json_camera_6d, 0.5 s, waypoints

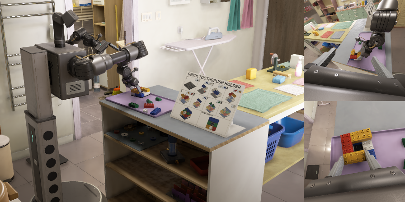R -115 -80 2676, 35 60 72, 80 20 -56, 62. L -274 -328 2656, 85 51 -14, -49 65 -58, 110. Base. Camera 870, 0 -94 -33
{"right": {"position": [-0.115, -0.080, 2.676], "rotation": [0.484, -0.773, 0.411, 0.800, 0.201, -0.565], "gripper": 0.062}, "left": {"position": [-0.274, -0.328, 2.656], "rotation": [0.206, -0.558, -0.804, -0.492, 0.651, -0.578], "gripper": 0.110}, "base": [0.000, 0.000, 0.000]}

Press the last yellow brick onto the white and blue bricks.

{"right": {"position": [-0.115, -0.069, 2.679], "rotation": [0.493, -0.756, 0.431, 0.799, 0.198, -0.567], "gripper": 0.049}, "left": {"position": [-0.272, -0.328, 2.658], "rotation": [0.208, -0.559, -0.803, -0.493, 0.649, -0.580], "gripper": 0.110}, "base": [0.000, 0.000, 0.000]}
